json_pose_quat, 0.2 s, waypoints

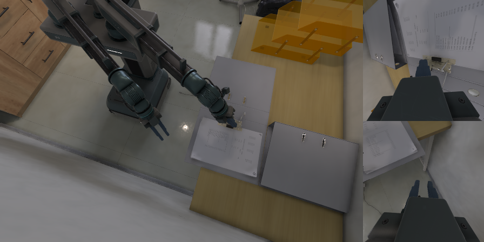R 492 557 72, 28 47 -83, 85 -52 -1, 22. L 350 841 76, -1 58 -82, 0 -82 -58, 0. Camera 639 724 778, -31 -15 -94, -32 95 -5
{"right": {"position": [0.492, 0.557, 0.072], "rotation": [0.144, -0.835, -0.469, -0.250], "gripper": 0.022}, "left": {"position": [0.350, 0.841, 0.076], "rotation": [0.303, -0.953, -0.002, 0.005], "gripper": 0.000}}

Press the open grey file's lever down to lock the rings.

{"left": {"position": [0.343, 0.842, 0.107], "rotation": [0.395, -0.919, -0.003, 0.005]}}
